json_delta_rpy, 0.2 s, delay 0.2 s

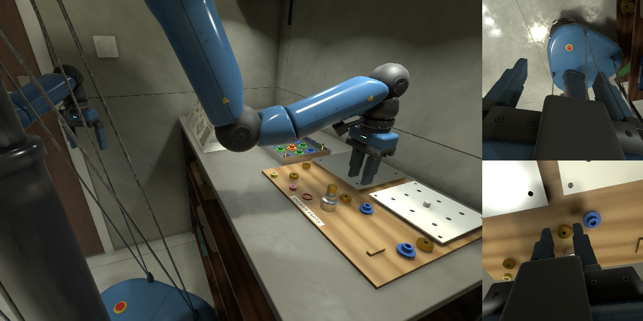R 281 -604 80, 1 0 -100, -75 -66 -1, 30. L 242 260 46, 0 0 -100, 25 -97 0, 94. Base. Camera -293 -485 377, 84 29 -46, 33 -94 1

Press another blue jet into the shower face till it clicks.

{"right": {"position": {"x": -10.1, "y": -6.1, "z": 0.0}}}
